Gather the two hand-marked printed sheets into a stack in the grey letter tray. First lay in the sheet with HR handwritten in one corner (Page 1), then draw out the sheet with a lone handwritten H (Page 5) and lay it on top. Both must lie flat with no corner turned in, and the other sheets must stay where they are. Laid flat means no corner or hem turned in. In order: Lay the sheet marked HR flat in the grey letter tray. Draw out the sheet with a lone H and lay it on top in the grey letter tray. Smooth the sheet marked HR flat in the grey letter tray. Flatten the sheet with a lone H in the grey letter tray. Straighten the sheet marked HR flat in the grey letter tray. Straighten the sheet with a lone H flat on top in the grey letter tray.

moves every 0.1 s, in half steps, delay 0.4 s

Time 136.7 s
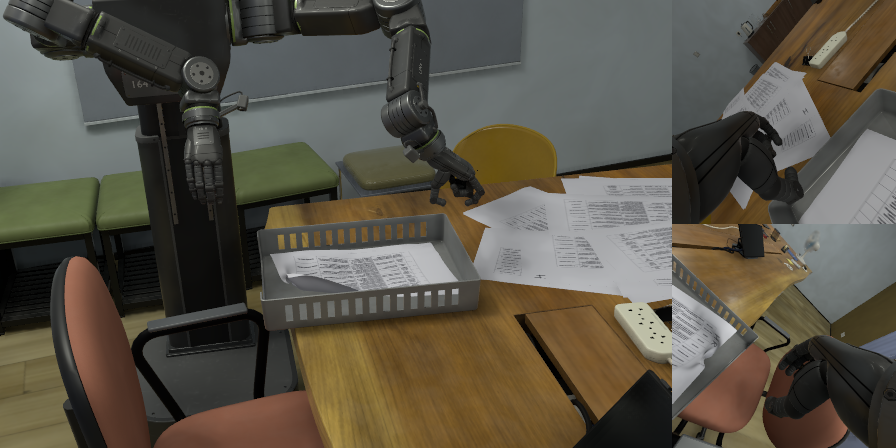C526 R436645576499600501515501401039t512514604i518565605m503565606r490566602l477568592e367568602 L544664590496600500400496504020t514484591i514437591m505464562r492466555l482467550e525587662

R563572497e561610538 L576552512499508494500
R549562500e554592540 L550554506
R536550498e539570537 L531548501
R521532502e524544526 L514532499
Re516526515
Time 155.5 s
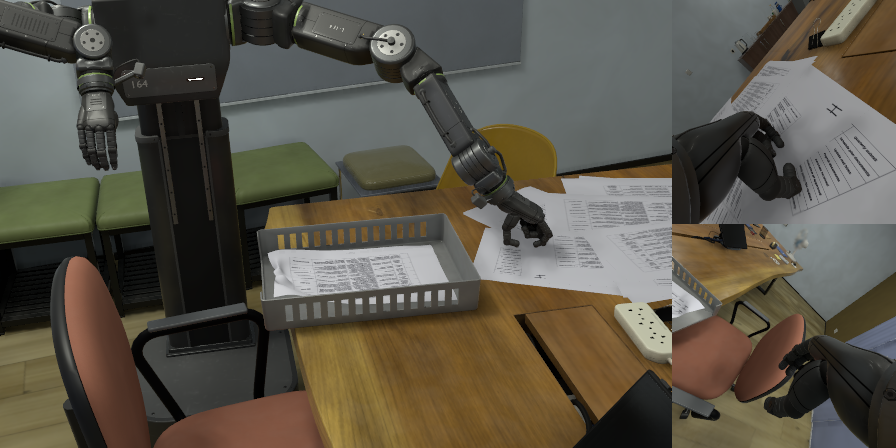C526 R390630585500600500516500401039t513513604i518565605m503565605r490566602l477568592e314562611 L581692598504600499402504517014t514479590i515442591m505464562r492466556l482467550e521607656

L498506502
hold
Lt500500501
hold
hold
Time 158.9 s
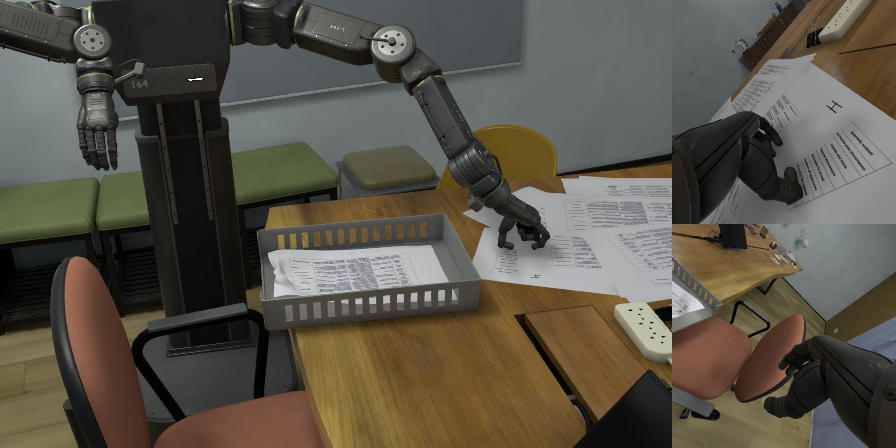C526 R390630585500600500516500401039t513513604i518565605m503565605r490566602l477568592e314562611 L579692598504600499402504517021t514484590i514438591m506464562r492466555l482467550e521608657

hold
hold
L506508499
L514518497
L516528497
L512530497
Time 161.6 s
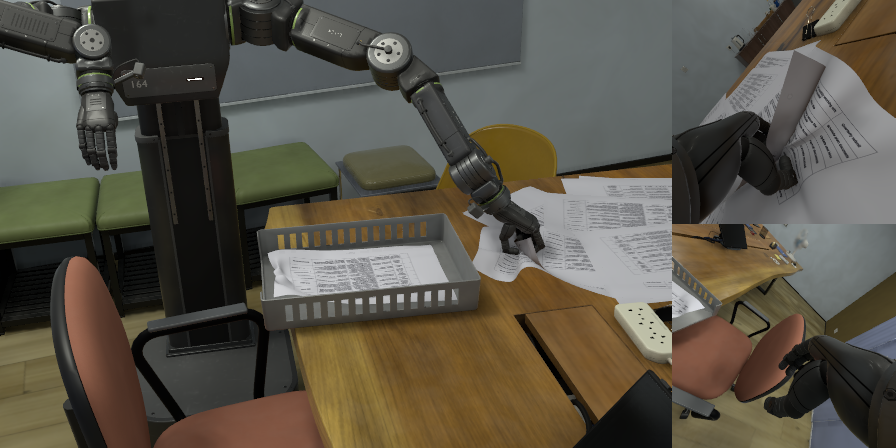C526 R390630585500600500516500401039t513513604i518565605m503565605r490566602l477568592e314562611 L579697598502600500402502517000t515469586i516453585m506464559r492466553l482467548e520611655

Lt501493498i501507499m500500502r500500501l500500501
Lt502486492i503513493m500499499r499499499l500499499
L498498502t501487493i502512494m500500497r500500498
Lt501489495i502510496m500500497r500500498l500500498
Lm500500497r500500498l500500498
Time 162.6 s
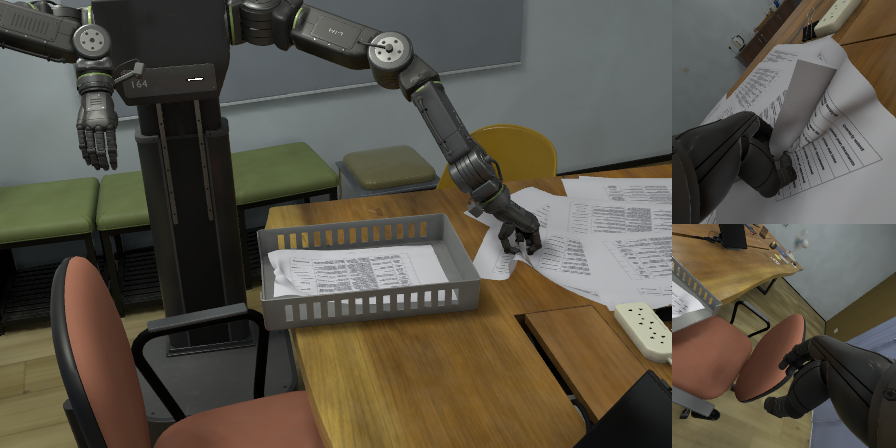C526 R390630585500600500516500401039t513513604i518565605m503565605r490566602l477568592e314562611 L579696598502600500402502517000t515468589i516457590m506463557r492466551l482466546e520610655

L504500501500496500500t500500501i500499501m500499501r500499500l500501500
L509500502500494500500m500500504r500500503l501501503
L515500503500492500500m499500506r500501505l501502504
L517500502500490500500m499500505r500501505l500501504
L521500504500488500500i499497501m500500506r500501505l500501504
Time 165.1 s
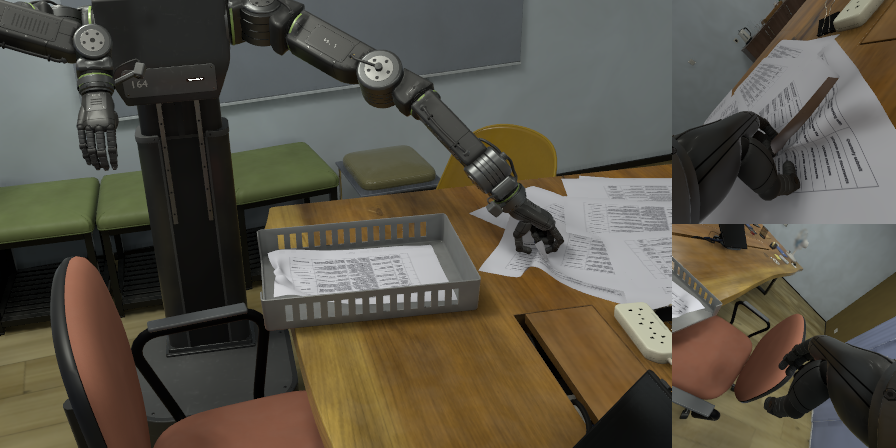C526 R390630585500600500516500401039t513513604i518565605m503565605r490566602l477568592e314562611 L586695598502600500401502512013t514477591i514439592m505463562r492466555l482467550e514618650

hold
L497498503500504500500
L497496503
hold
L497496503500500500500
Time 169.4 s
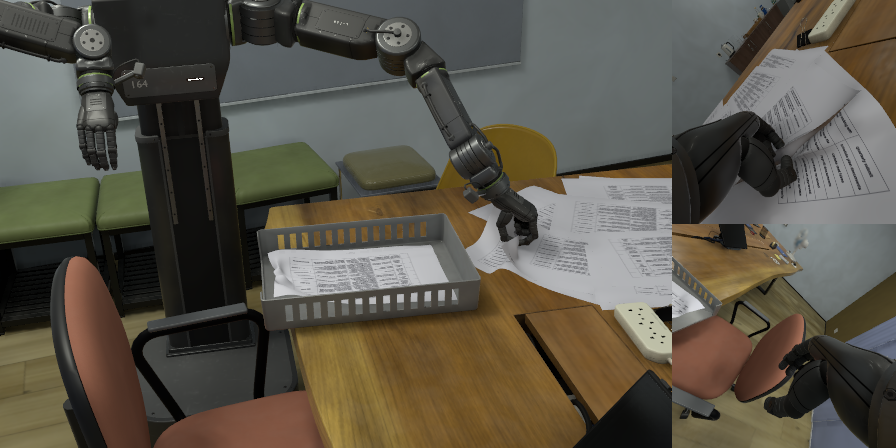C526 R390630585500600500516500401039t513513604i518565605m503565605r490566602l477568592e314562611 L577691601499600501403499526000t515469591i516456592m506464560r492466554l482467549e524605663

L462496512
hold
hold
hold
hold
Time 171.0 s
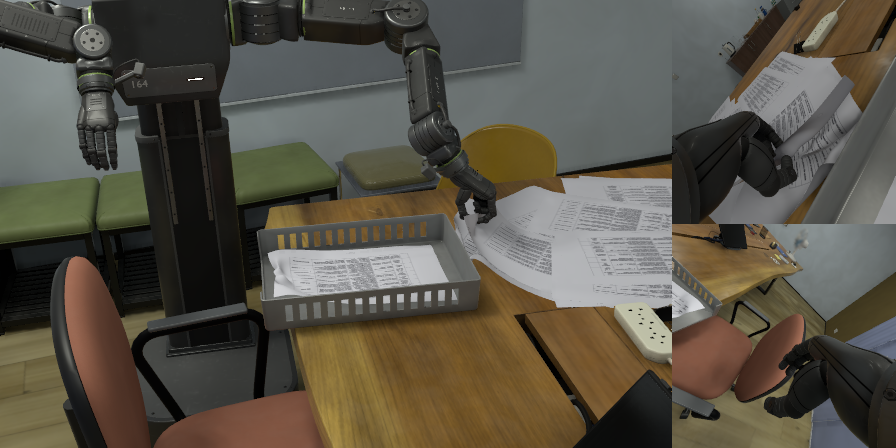C526 R390630585500600500516500401039t513513604i518565605m503565605r490566602l477568592e314562611 L557680607498600500403498526000t515469591i516456592m506464561r492466554l482467549e529598679

L442498517
L461498510500500502500
hold
hold
hold
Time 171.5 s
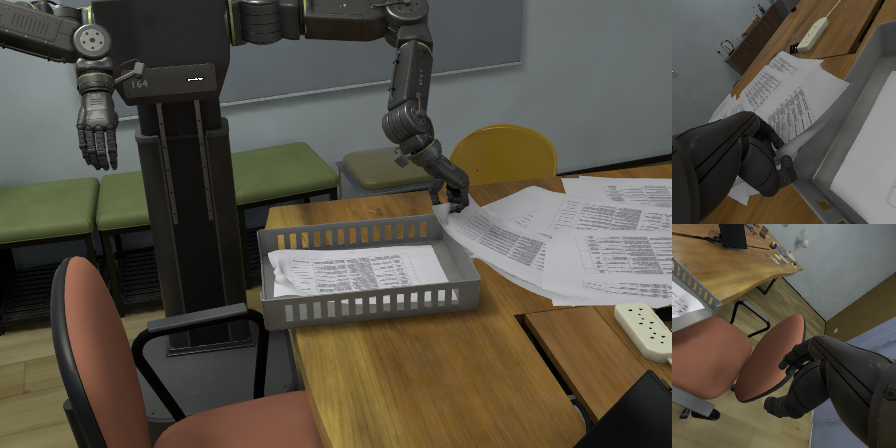C526 R390630585500600500516500401039t513513604i518565605m503565605r490566602l477568592e314562611 L545677610496600501404496526000t515469591i516456592m506464561r492466554l482467549e529597684

hold
hold
L480498502
L462496502500496500500e501496484
L439496501500494500500e499494476
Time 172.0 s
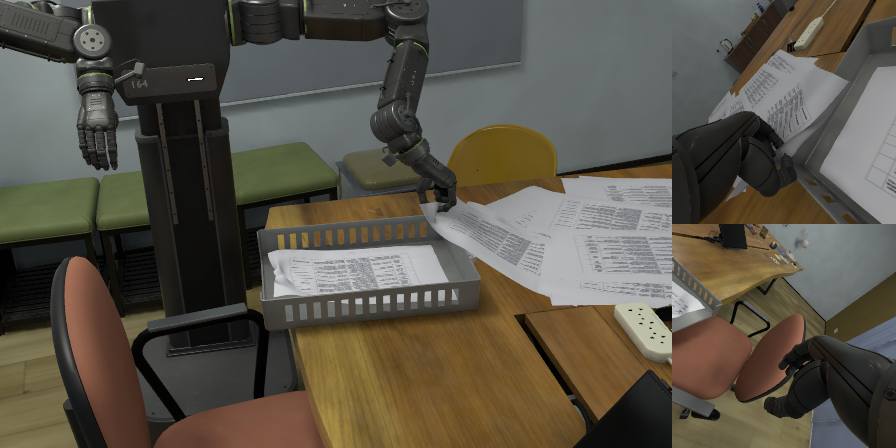C526 R390630585500600500516500401039t513513604i518565605m503565605r490566602l477568592e314562611 L539677612495600501404495526000t515469591i516456592m506464561r492466554l482467549e529597685

L428494499500492500500
L420492499502492500500
L417490495502490500500
L414488490500488502500e493486438
Re502502500 L412484482501488504500e484460417
Re502502500 L415476475500486502500e477438401
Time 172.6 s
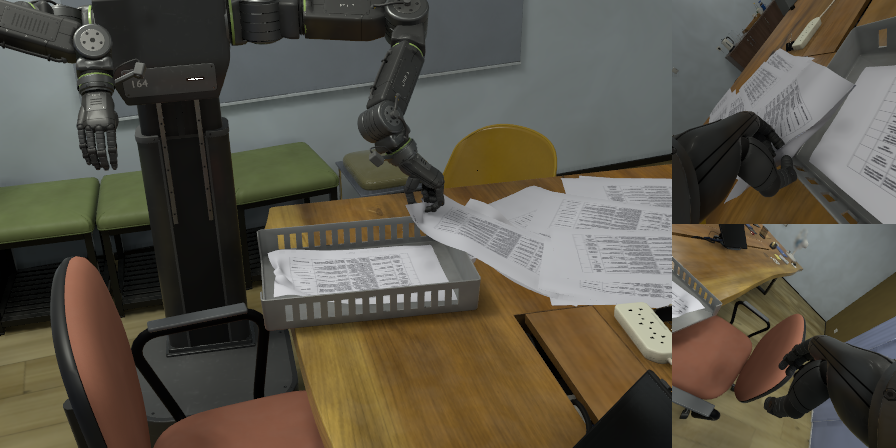C526 R390630585500600500516500401039t513513604i518565605m503565605r490566602l477568592e314562611 L533676612495600501403495524000t515469591i516456592m506464561r492466554l482467549e529596682

L422468470500484502500e465428393
L426460459500482500500e456430393
L429454448502484502500e449430398
L431448437502484502500e439436399
L433446428500486502500e432440404
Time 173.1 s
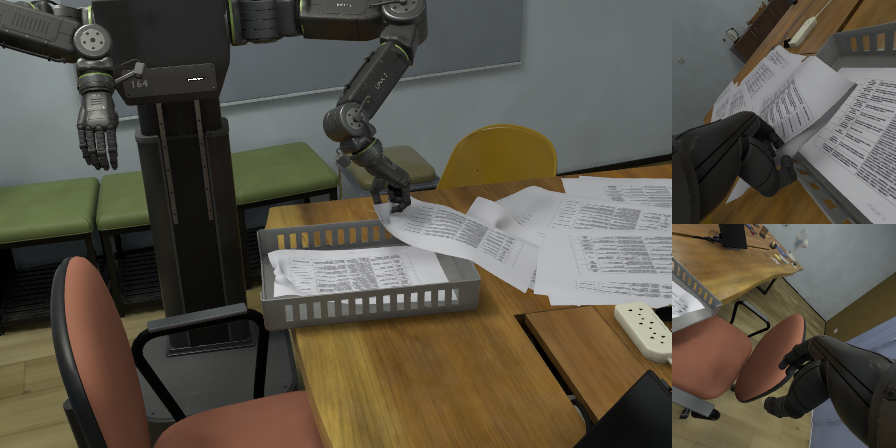C526 R390630585500600500516500401039t513513604i518565605m503565605r490566602l477568592e314562611 L514674609494600501401494516000t515469591i516456592m506464561r492466554l482467549e527592669

L434442422500486500500e430444413
L436442422500486500500e425450418
L439444425500486500500e425454428
L444448430500488500500e427460438
L455458444500490500500e438470452
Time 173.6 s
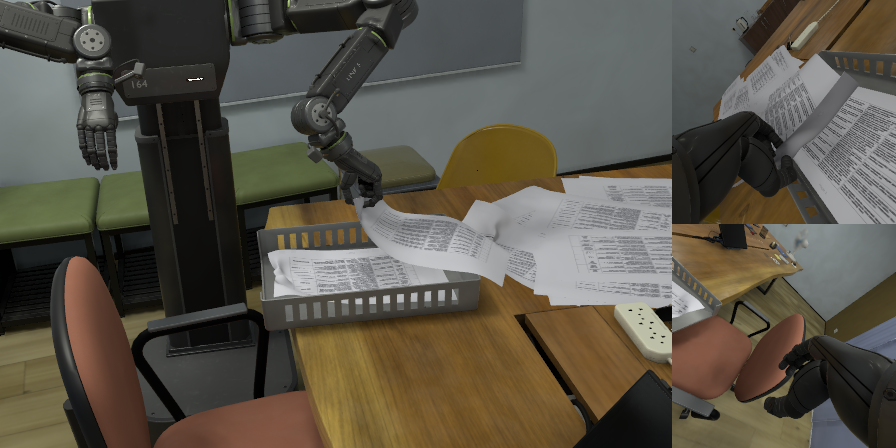C526 R390630585500600500516500401039t513513604i518565605m503565605r490566602l477568592e314562611 L500666598493600500400493504000t515469591i516456592m506464561r492466554l482467549e517579649

L466468458e451478463
L478480476498496500500
hold
hold
hold
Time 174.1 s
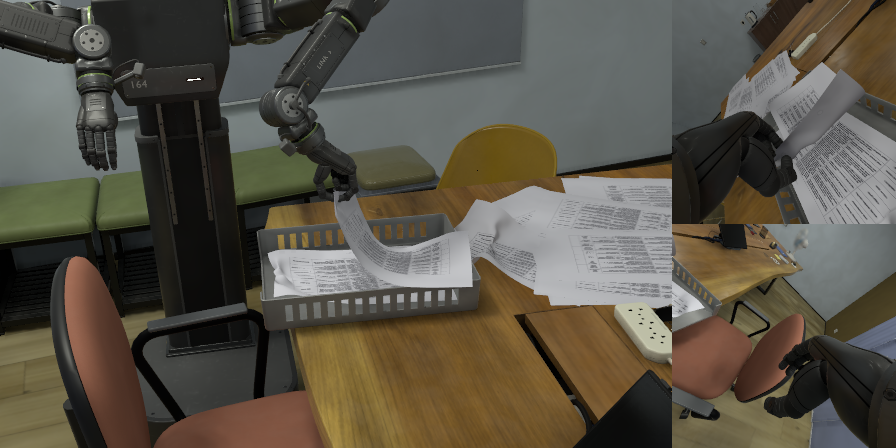C526 R390630585500600500516500401039t513513604i518565605m503565605r490566602l477568592e314562611 L489655583493600500400493495000t515469591i516456592m506464561r492466554l482467549e503570635

hold
hold
hold
L502500502
hold
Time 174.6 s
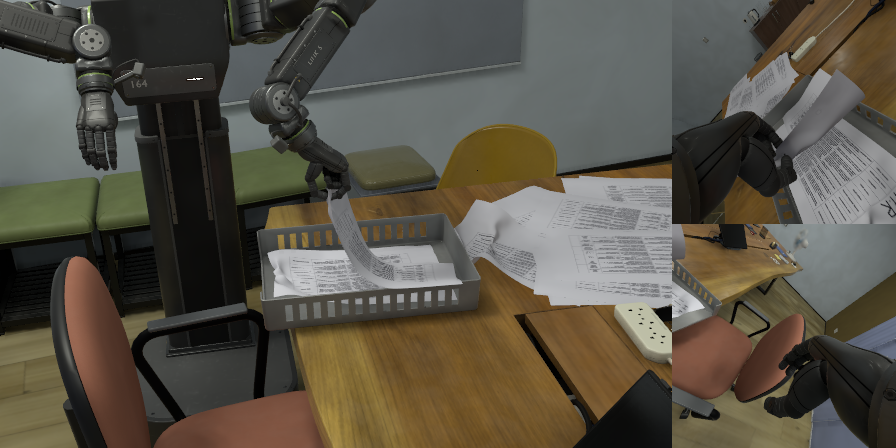C526 R390630585500600500516500401039t513513604i518565605m503565605r490566602l477568592e314562611 L486653580493600499400493494000t515469591i516456592m506464561r492466554l482467549e500568633

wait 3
L493498504509490504500e481496488
L488494503518482508500e464490477
L482492502523474511500e451484470
L482490500523474511500e446484469
L485492499516482509500e458488476
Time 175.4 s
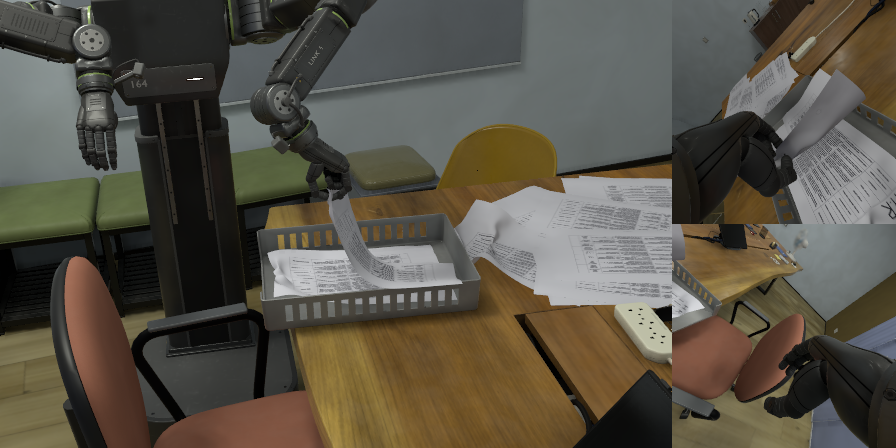C526 R390630585500600500516500401039t513513604i518565605m503565605r490566602l477568592e314562611 L486653580493600500400493493000t515469591i516456592m506464561r492466554l482467549e500568633

L492494500510490506500
hold
hold
hold
hold
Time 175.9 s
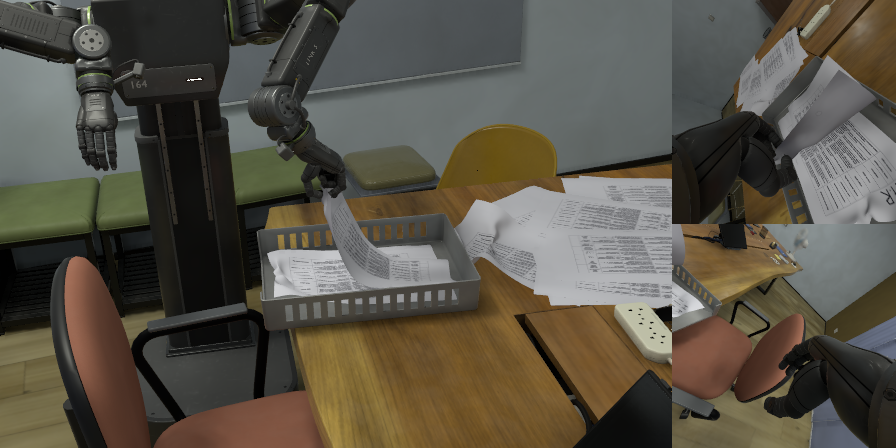C526 R390630585500600500516500401039t513513604i518565605m503565605r490566602l477568592e314562611 L483652580486598512403488478000t515469591i516456592m506464561r492466554l482467549e492565629

hold
hold
hold
hold
hold
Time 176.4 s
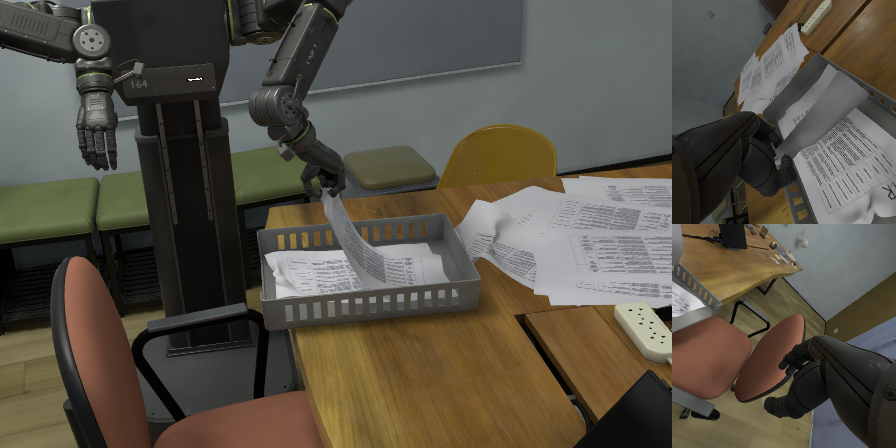C526 R390630585500600500516500401039t513513604i518565605m503565605r490566602l477568592e314562611 L483652580484598512404488476000t515469591i516456592m506464561r492466554l482467549e491565628

hold
L491514504502498498500
L482530504503496497500
L474546504503492497500
L470556504503492495500
L468560505503492495500
L466560505505492495500
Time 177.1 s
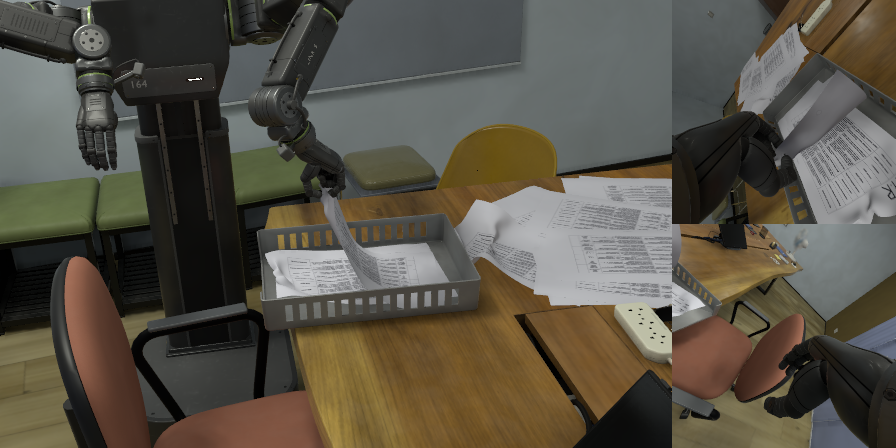C526 R390630585500600500516500401039t513513604i518565605m503565605r490566602l477568592e314562611 L483652580484598512404488476000t515469591i516456592m506464561r492466554l482467549e491565628

L468558503503492495500
L469556500503492495500
L473554498e461546472
L472552496499496496500
L474552495
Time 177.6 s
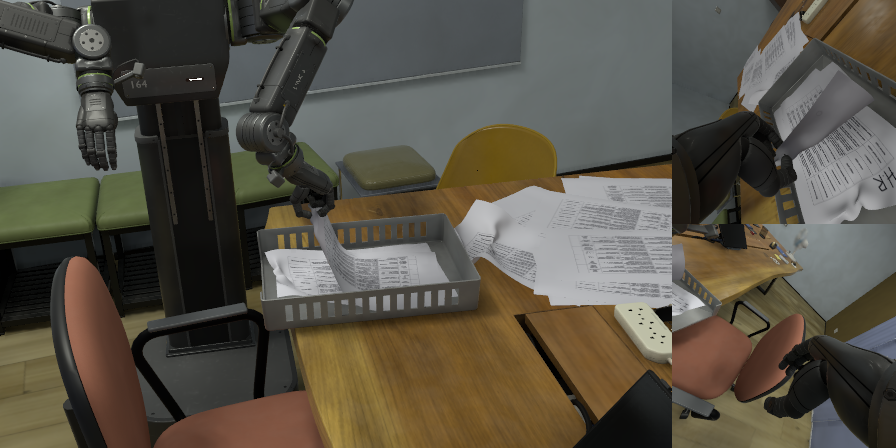C526 R390630585500600500516500401039t513513604i518565605m503565605r490566602l477568592e314562611 L477663580487598515405492471000t515469591i516456592m506464561r492466554l482467549e486572622

L476550495499498496500
L478548494499498496500
L480546494
L482544494497500497500
L484540493497500497500
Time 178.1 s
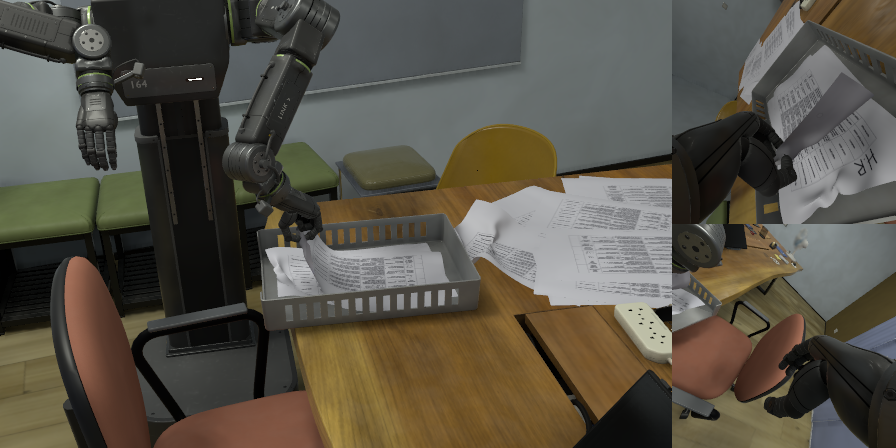C526 R390630585500600500516500401039t513513604i518565605m503565605r490566602l477568592e314562611 L472673580489598516406495467000t515469591i516456592m506464561r492466554l482467549e479581617

L486536493497500497500
L489532494497500497500
L491522498
hold
L498504502
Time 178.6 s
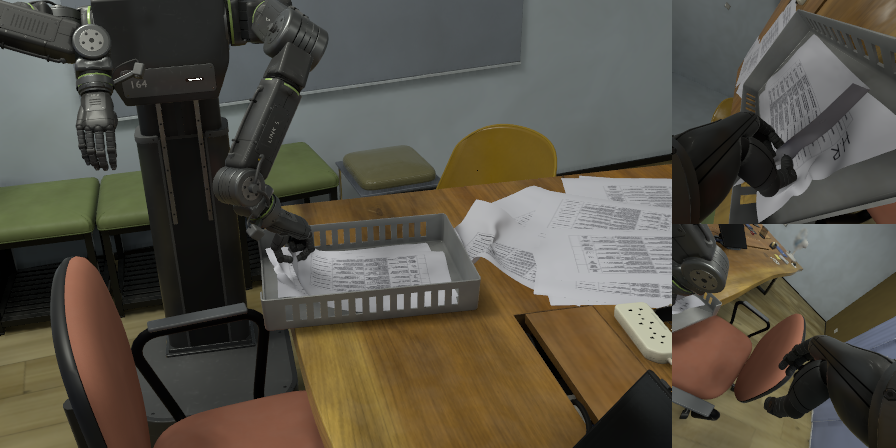C526 R390630585500600500516500401039t513513604i518565605m503565605r490566602l477568592e314562611 L468684578492598515406497466000t515469591i516456592m506464561r492466554l482467549e473590614

hold
hold
hold
L503498495504496507500
L504496489507492513500
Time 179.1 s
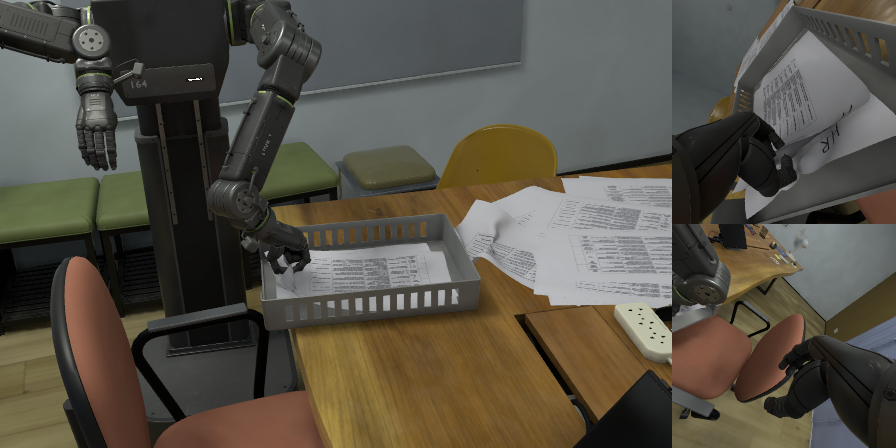C526 R390630585500600500516500401039t513513604i518565605m503565605r490566602l477568592e314562611 L466688577493599514406498466000t515469591i516456592m506464561r492466554l482467549e471594613

L505494485510490518500e500520500
L505494485510490518500e492514500
L504496491507492515500e489508498
Le491506498
hold
hold
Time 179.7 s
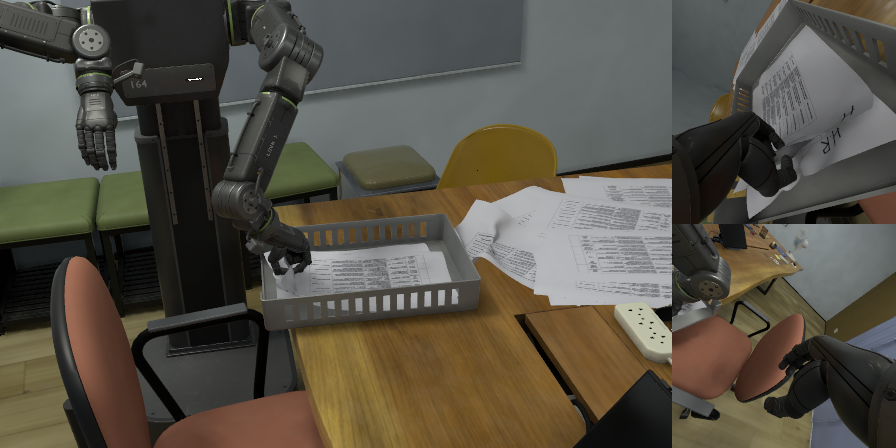C526 R390630585501600500516500401039t513513604i518565605m503565605r490566602l477568592e314562611 L466688575487598517407494463000t515469591i516456592m506464561r492466554l482467549e471596614

hold
hold
L494498501t500501500i500499500r500500501
L487498499498502500500t499506500i499492500
L481498498494502499500t499512501i498484500m500500501
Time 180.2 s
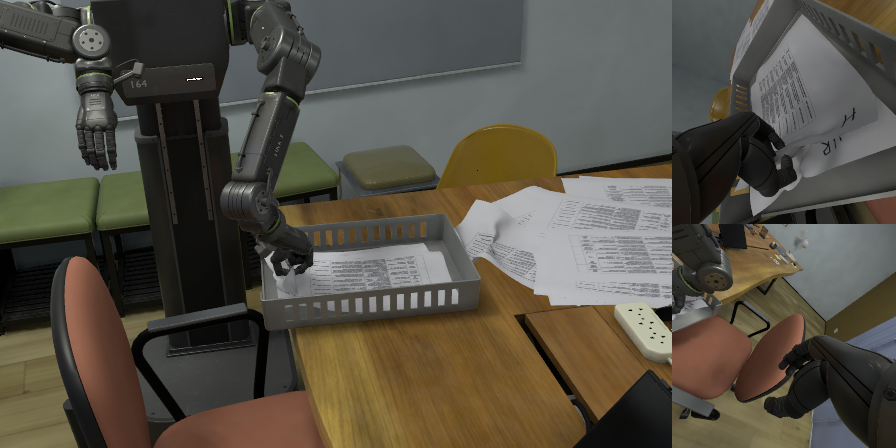C526 R390630585500600500516500401039t513513604i518565605m503565605r490566602l477568592e314562611 L467688574480596520409490460000t515469591i516457592m506464561r492466554l482467549e470596613

L479498496492504500500t499512500i498484499e496500499
L479498498489504498500t500509500e500498500
L479498498487506499500t500504499e504496501
L481496498487506499500e504494501
L484496499488506501500
L490494500490504500500
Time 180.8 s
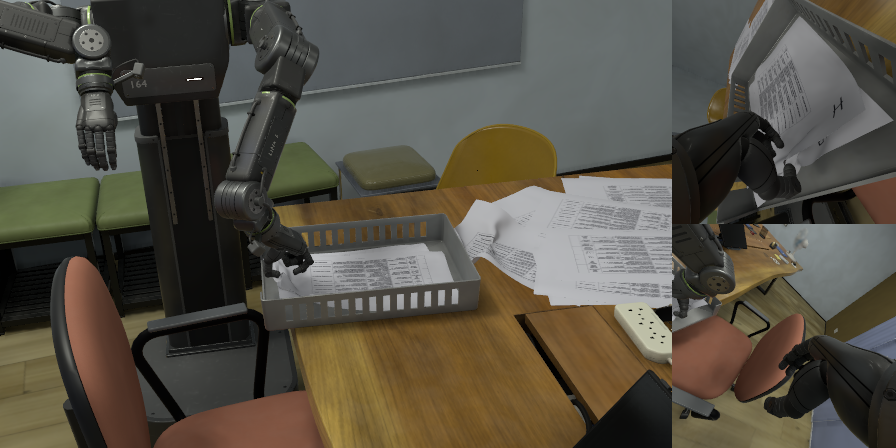C526 R390630585500600500516500401039t513513604i518565605m503565605r490566602l477568592e314562611 L464687573481597517408489461016t514481591i514441591m506464562r492466555l482467550e469596613

L494490501492504500500e511494504
L498478502491502498500e517490504
L499466504493502497500
L503456503493504497500
L505448503491506498500
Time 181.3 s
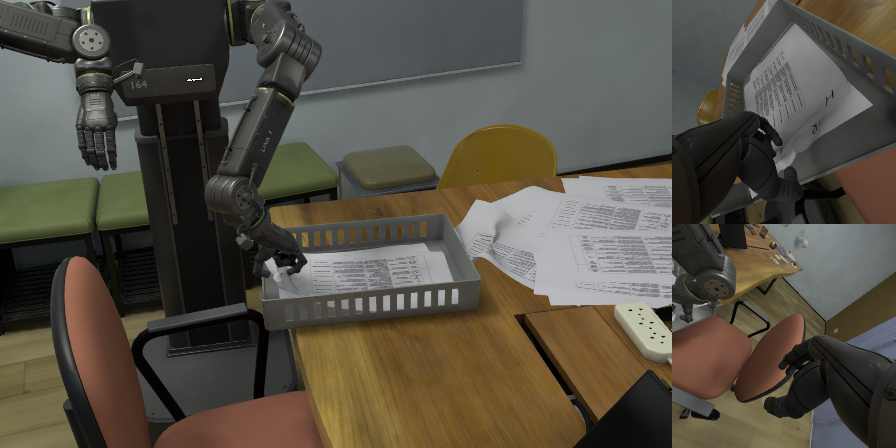C526 R390630585501600500516500401039t513513604i518565605m503565605r490566602l477568592e314562611 L461687572482598510407487466020t514483590i514438591m506464562r492466555l482467550e471594613

L510434506491508498500e521440512
L514418507489512498500e522422518
L519408510489514498500e525414523
L519404510487516497500
L518416508489514496500
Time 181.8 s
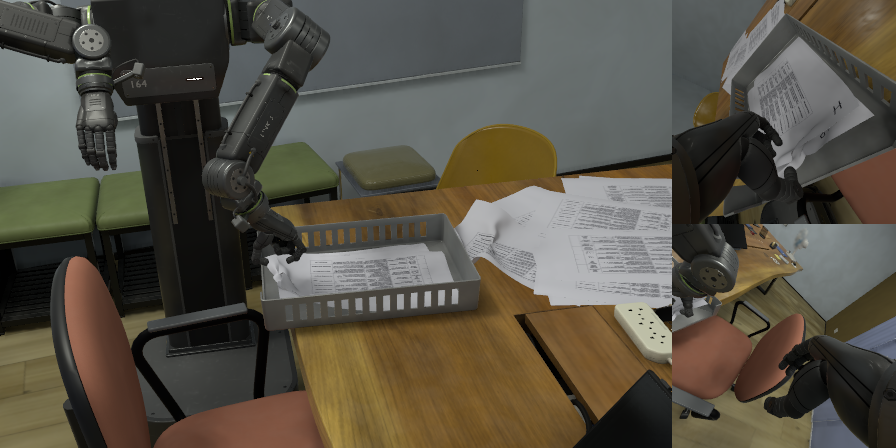C526 R390630585500600500516500401039t513513604i518565605m503565605r490566602l477568592e314562611 L461680572484599505406486469020t514483590i514438591m506464562r492466555l482467550e475588615

L516434507491510498500
L510460506496506499500
L505480503
hold
hold
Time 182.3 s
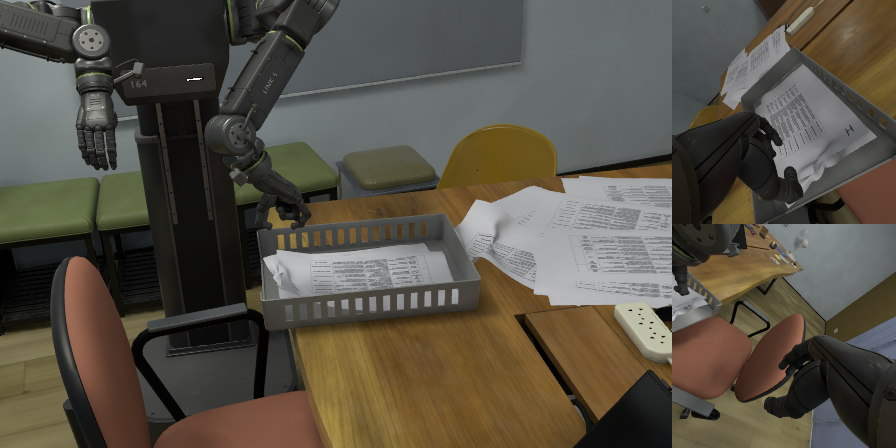C526 R390630585501600500516500401039t513513604i518565605m503565605r490566602l477568592e314562611 L464663573486599498403486480020t514483590i514438591m506464562r492466555l482467550e480572619

hold
L506514499502496498500
L513534495503492493500
L522558489504486489500
L528574486503482485500
L531584483504480483500e461580470
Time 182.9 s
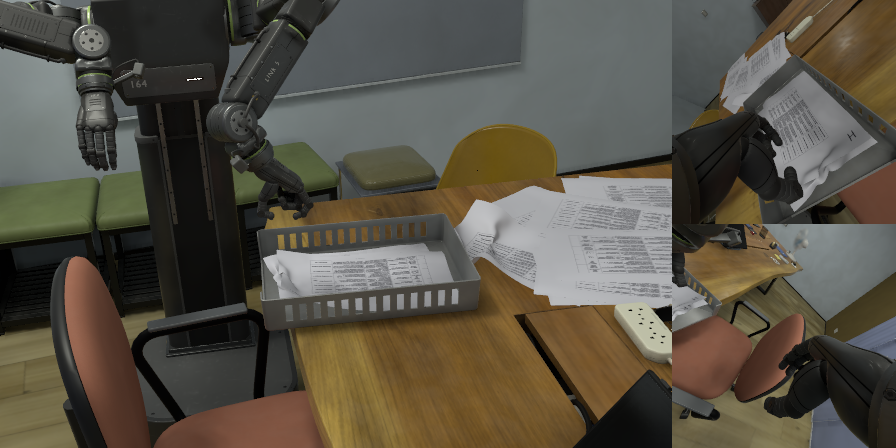C526 R390630585500600500516500401039t513513604i518565605m503565605r490566602l477568592e314562611 L465659573486599497403486482020t514483590i514438591m506464562r492466555l482467550e482568621

L534586485504480483500e457586470
L526578486503484485500
L516568488501488487500
L505558493
L495550495499496496500
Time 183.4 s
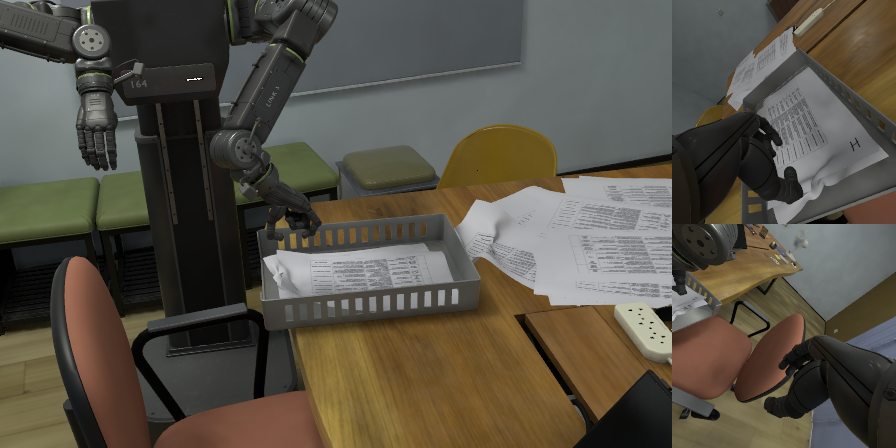C526 R390630585500600500516500401039t513513604i518565605m503565605r490566602l477568592e314562611 L470670571494600499404494472020t514483590i514438591m506464562r492466555l482467550e478578617

L487544497e485558495
L485542497
L485542497
L485542497
L489538496
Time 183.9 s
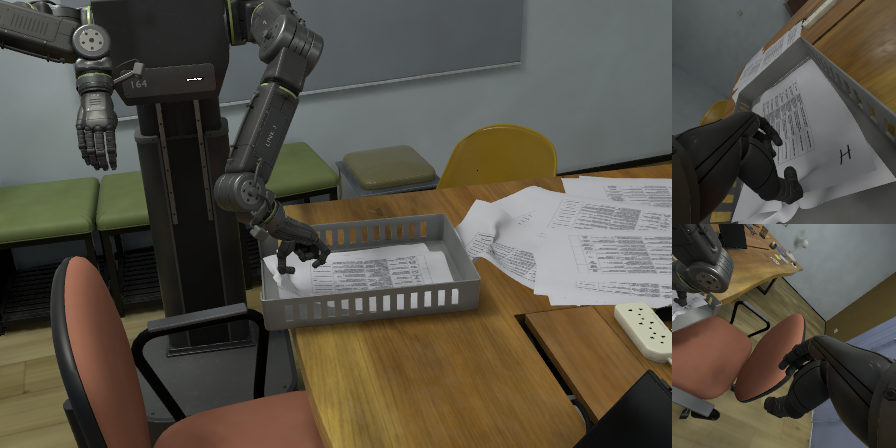C526 R390630585500600500516500401039t513513604i518565605m503565605r490566602l477568592e314562611 L473684568501600501407502464020t514483590i514438591m506464562r492466555l482467550e471592614

L491532498
L496520501
hold
Li500499501
hold
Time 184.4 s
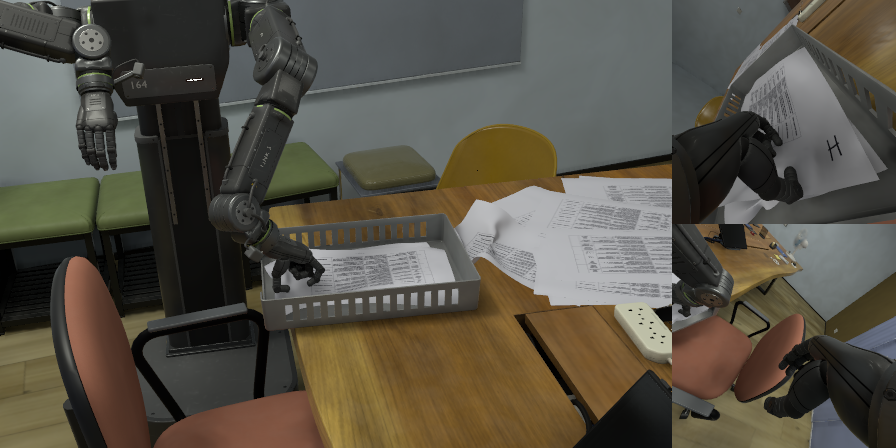C526 R390630585500600500516500401039t513513604i518565605m503565605r490566602l477568592e314562611 L470692567502600501407502464020t514483590i514438591m506464562r492466555l482467550e468602613

hold
Lt499501501
L500496502
L500486502
L500476502
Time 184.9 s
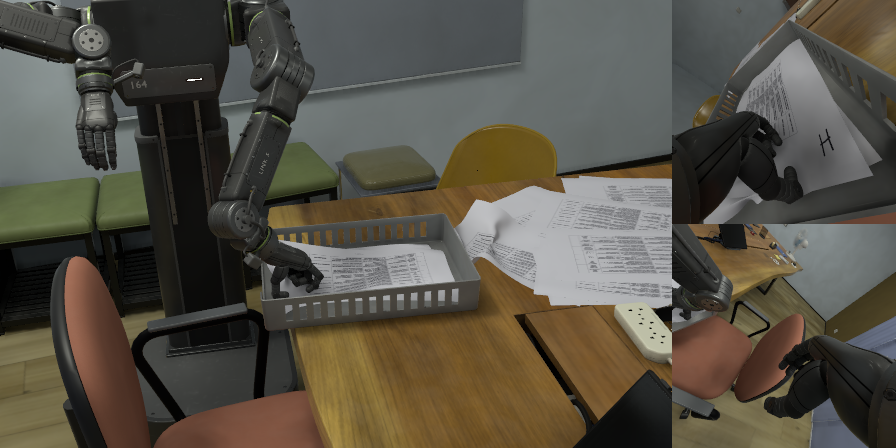C526 R390630585501600500516500401039t513513604i518565605m503565605r490566602l477568592e314562611 L469695567502600501407502464019t514483590i514438591m506464562r492466555l482467550e467604613

L500466502
L501460504498502502500
L501450504497502505500
L501440504498504509500
L500424502496508511500e534432507
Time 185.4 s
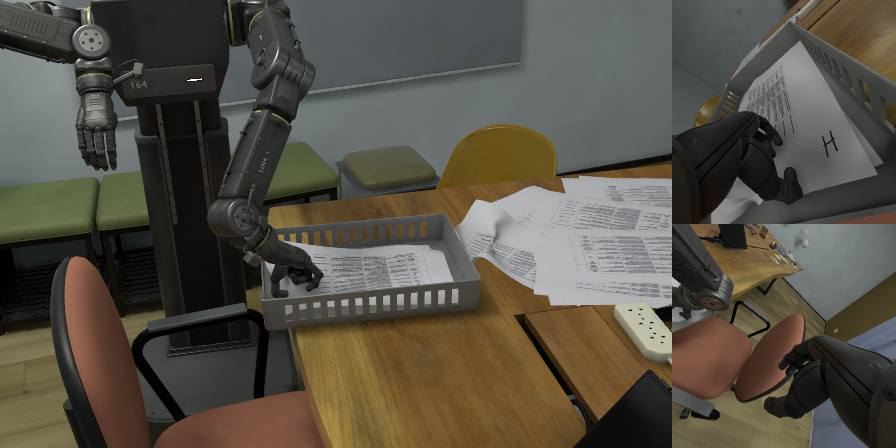C526 R390630585500600500516500401039t513513604i518565605m503565605r490566602l477568592e314562611 L469694567502600501407502464020t513484591i514438592m506464562r492466555l482467550e467603613

L502414502497510513500e537422512
L503412503495510515500
L503422503497508513500
L503436503498506511500
L500454502498504509500
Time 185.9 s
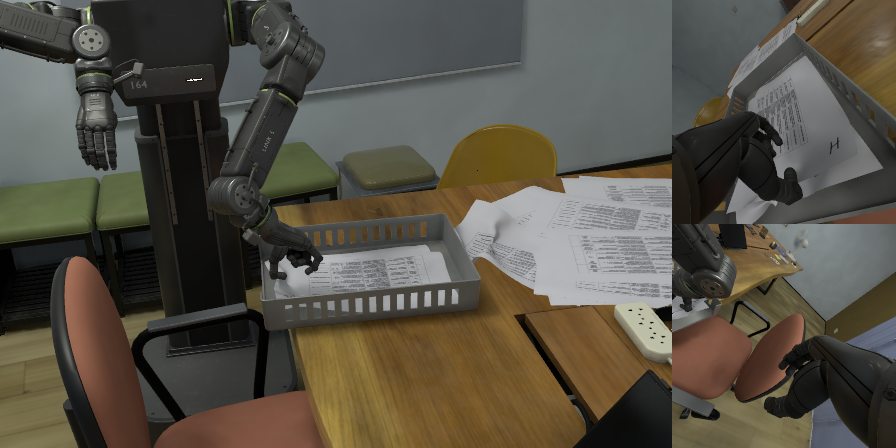C526 R390630585501600500516500401039t513513604i518565605m503565605r490566602l477568592e314562611 L469684567498600499406498466021t513484591i514437592m506464562r492466555l482467550e473593614

L500472502
hold
hold
hold
hold
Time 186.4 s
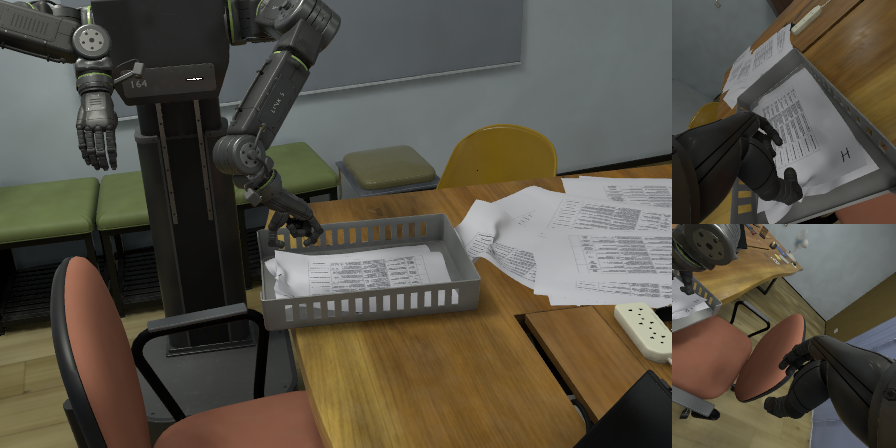C526 R390630585500600500516500401039t513513604i518565605m503565605r490566602l477568592e314562611 L469669567490599497405489472021t513484591i514437592m506464562r492466555l482467550e480580617

L503514512503496495500
L505530523504492491500
L508552537505486485500
L510564545506482482500
L510568545506482482500
L506562536505484485500e475548487
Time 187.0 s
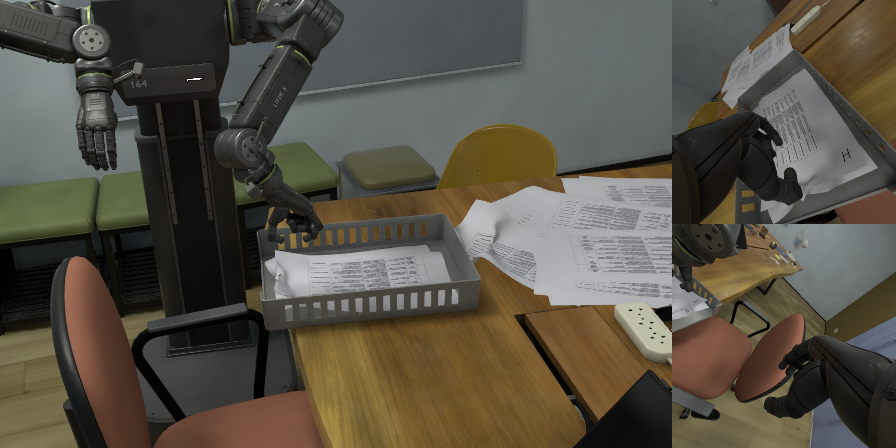C526 R390630585500600500516500401039t513513604i518565605m503565605r490566602l477568592e314562611 L469668567489599497405488472021t513484591i514437592m506464562r492466555l482467550e481580618

L499554523e471540488
L492548510
L486544501
L485544497
L485544495
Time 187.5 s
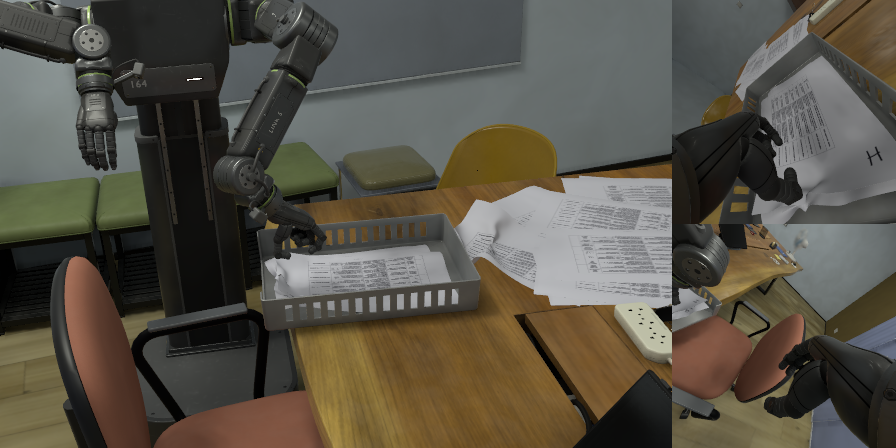C526 R390630585500600500516500401039t513513604i518565605m503565605r490566602l477568592e314562611 L471680575499600500408500462021t513484591i514437592m506464562r492466555l482467550e478587616

L485542495
L489538496
L492532500
L496520501t501500500
L498510502
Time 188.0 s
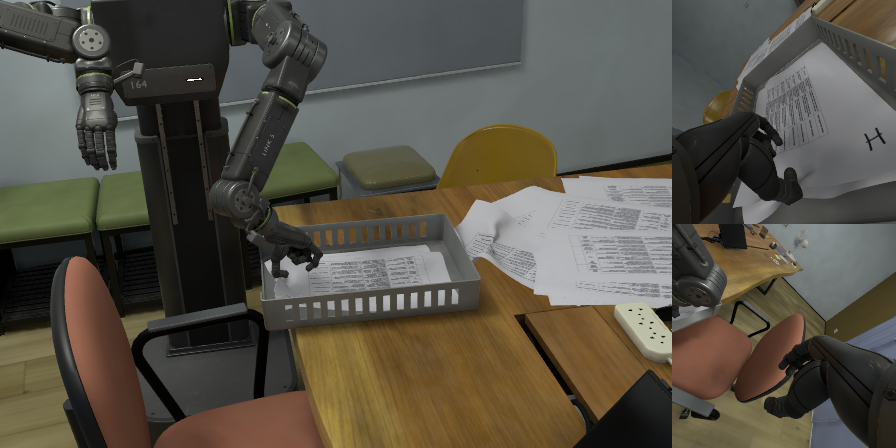C526 R390630585500600500516500401039t513513604i518565605m503565605r490566602l477568592e314562611 L469689575502600501409502460021t513484591i514437592m506464562r492466555l482467550e473595614

Lt501500500
Li500501499
L500504502
hold
hold
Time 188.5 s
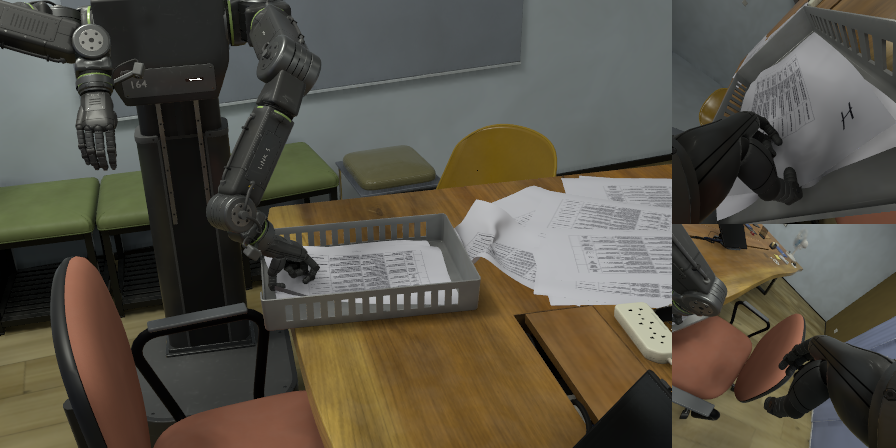C526 R390630585501600500516500401039t513513604i518565605m503565605r490566602l477568592e314562611 L468695574502600500409502460020t513483590i514437592m506464562r492466555l482467550e470600614

L501494504t501501502
L501482504
L500472502
L500462502500500502500i500500501
L500454502499502504500
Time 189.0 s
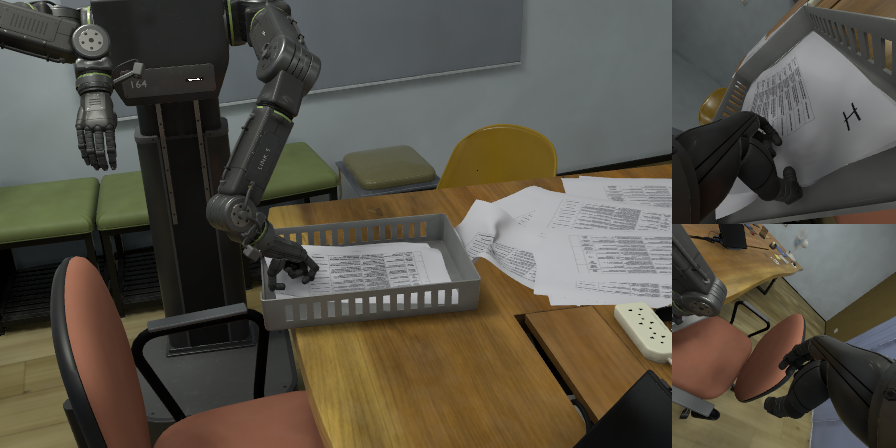C526 R390630585501600500516500401039t513513604i518565605m503565605r490566602l477568592e314562611 L467695574501600500408501460019t513483589i514438591m506464562r492466555l482467550e470601614

Re502502498 L501444504496506509500t500500499e526448507
L503436503495510513500e535436511
L505428503494510518500
L503434503496510517500t499500500
L503444503495508513500
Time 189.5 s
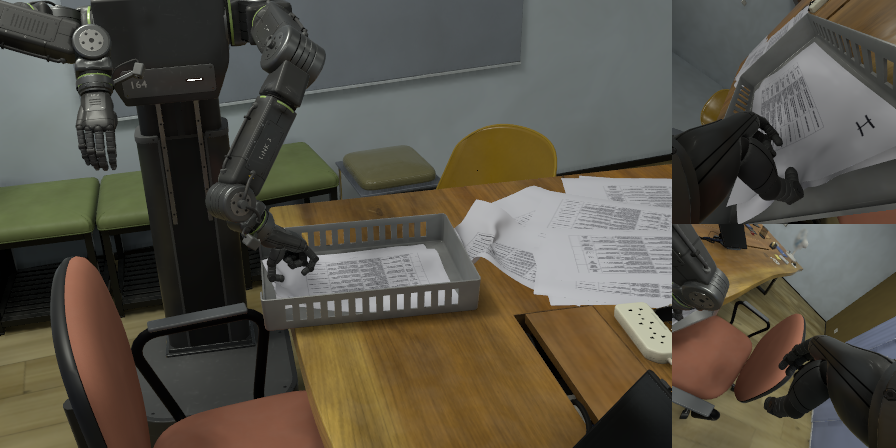C526 R390630585501600500516500401039t513513604i518565605m503565605r490566602l477568592e314562611 L467689574500600500408500460021t514484591i514438592m506464562r492466555l482467550e472596614

L500464502498506509500
L500480502
hold
hold
hold
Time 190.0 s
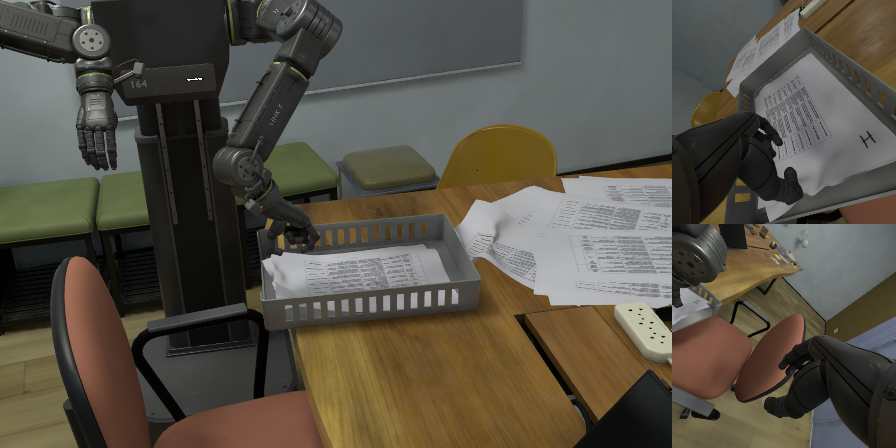C526 R390630585500600500516500401039t513513604i518565605m503565605r490566602l477568592e314562611 L468676575490599496406489467020t513484590i514438592m506464562r492466555l482467550e480584617

L507508513501508494500
L511518524501518487500
L517528533504526483500
L518534537504528481500
L513538532504524483500
L503540524503518487500e477522489
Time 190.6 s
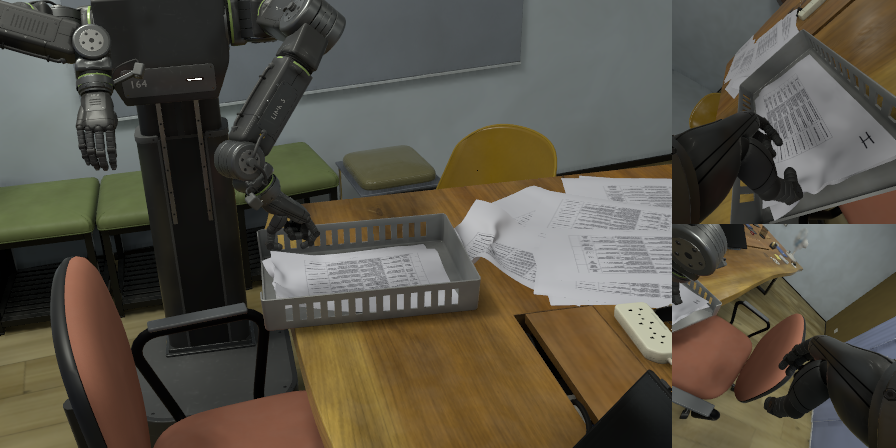C526 R390630585500600500516500401039t513513604i518565605m503565605r490566602l477568592e314562611 L468675575489599496406489468020t513484591i514438592m506464562r492466555l482467550e482582618

L494540511e470526486
L489538504e477532489
L484538501e488544492
L484538501e497548497
L486538501e495546495
